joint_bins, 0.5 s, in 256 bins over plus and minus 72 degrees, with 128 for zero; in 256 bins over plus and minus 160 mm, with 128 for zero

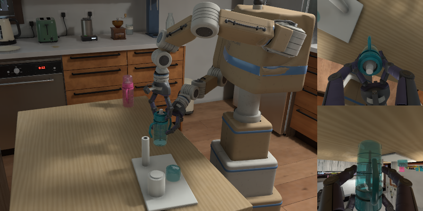R joints 9 -7 -45 84 2 -33 -89, 428 110 66, 64 61 -47, -69 73 0, 55, tips 0 -38 146, 0 34 146. L joints 107 -1 -128 79 -56 23 -63, 432 113 135, 0 1 -100, 59 -81 -1, 50, tips 0 34 146, 0 -33 146. Torso joints 549. Base. Camera 611 1265 659, -13 -91 -38, -99 14 1

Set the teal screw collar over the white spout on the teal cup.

128 128 128 128 128 128 128 81 128 128 128 128 128 128 128 128 128 128 129 128 23 71 128 128 128 128 128 128 129 128 128 128
